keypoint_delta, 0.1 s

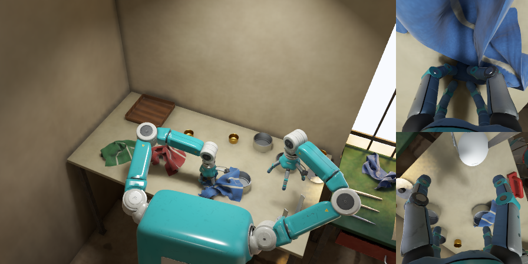R 377 1250 988, 0 100 0, -96 0 28, 126, tips 0 -73 123, 72 0 123, 0 72 123, -72 0 123. L 50 1445 1102, 0 100 -1, 48 -1 -87, 28, tips 0 21 123, 20 0 123, 0 -21 123, -20 0 123. Base. Camera 1460, 0 71 71, 100 0 0

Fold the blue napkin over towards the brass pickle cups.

R500500500 L500505500499501503503501496t500500500i500500500m500500500r500500500
